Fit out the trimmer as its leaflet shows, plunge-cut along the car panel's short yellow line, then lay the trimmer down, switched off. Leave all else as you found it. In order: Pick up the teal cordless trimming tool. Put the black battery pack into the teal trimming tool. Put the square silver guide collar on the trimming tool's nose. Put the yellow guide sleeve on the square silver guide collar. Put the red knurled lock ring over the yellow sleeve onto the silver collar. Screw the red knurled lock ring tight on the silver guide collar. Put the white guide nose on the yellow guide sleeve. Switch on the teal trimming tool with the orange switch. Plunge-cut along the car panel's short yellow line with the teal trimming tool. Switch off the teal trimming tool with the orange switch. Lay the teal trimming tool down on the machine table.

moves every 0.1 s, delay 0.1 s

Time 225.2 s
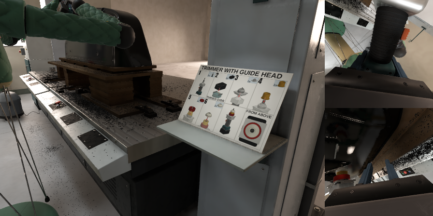C517 R372477638504569573510572431036e448484510 L333445645544554428561423480064e206482652

R484457506495491499500
R481453507495490499500 L499495499
R480449507494489499500
R481448507494488499500
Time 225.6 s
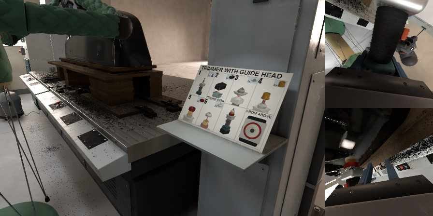C517 R364458642495574567522566428036e442468521 L333445645544554428561423480064e206482652

R481449506494489499500
R482452507494489499500
R480462512495490499500
R479475517495490500500
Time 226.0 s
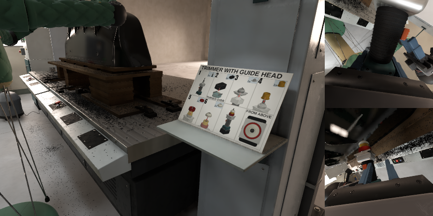C517 R357440645487580559534559427036e435456527 L333445645544554428561423480064e207482653

R482494520496493500500
R485505520498495499500
R489512516499497499500
R494512510
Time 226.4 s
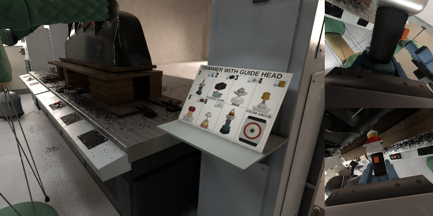C517 R349436654481584551543554428036e425450537 L333445645544554428561423480064e207482653

R496511506
R497509504
R498504501
hold
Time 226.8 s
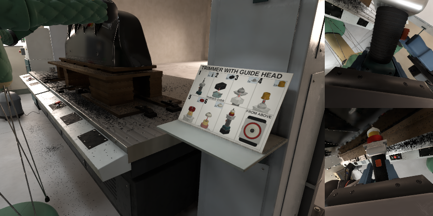C517 R347442659481584551544554428036e423453539 L333445645544554428561423480064e207482653

R499498498
R499498498500500500476
hold
hold
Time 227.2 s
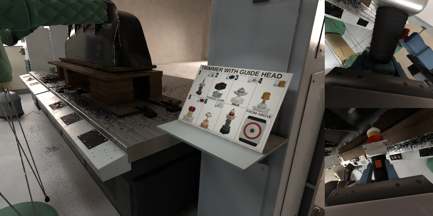C517 R347442659481584551544554428028e423453539 L333445645544554428561423480064e207482653

hold
hold
R500498497500500500496
hold
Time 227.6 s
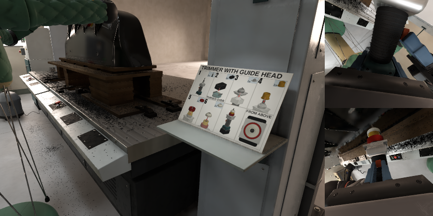C517 R347442659481584551544554428015e423453539 L333445645544554428561423480064e207482653

hold
R499497496
R497496495
R495495493
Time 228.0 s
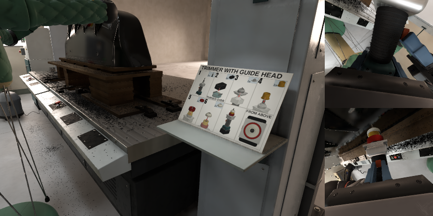C517 R347442659481584551543554428015e423453539 L333445645543554428561423479064e207482653

R494495492
R495496493
R497496494
hold
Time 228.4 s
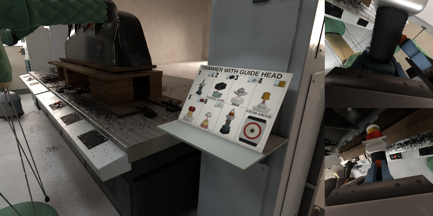C517 R345441657481584551543554428015e423452539 L333445645544554428561423479064e207482653

hold
hold
R500498497500500500500
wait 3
R499498497500500500521
hold
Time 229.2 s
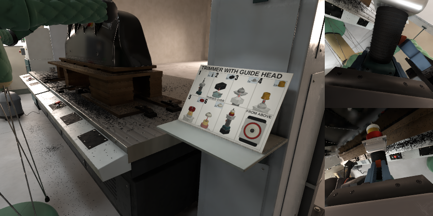C517 R345441657481584551543554428015e423452539 L333445644543554428560423479064e207482653

hold
hold
R501496496
R501490492500499500500
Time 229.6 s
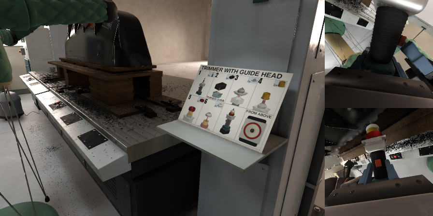C517 R345441657481584551543554427036e423452539 L333445645544554428561423480064e207482653

R503484487
R507480481
R513481475500501500500
R522489467499502499500
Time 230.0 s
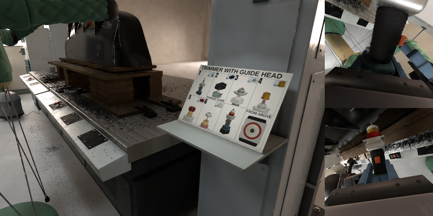C517 R347435651481584551544554428036e427449535 L333445645544554428561423480064e207482653

R530499461497502498500 L501497497
R535508459497502498500 L504501492503502499500
R537513459497503497500 L508507486504504498500
R537516459496503497500 L514513479506506498500
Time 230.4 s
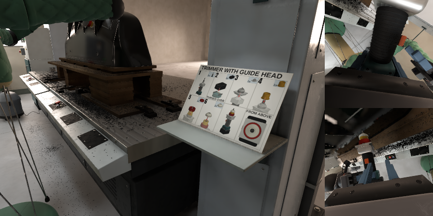C517 R358435638485586549543551425036e436450526 L334446643543554428561423478064e207482653

R536515459496503497500e524517471 L517518473508508498500
R535514460496503497500 L520523467509510498500
R535515459496503497500 L523526463509511498500
R535515459497503498500 L524527462510511498500
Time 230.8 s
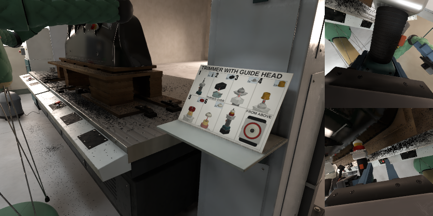C517 R376443619492589545541544420036e451456507 L343458631534562429555426462064e218487655

R535514459497503498500 L524526463510511497500
R536514459496503497500 L524527463510511497500
R535514460496503497500 L524526464509511498500
R535514459496503497500e518507457 L524527463510512498500
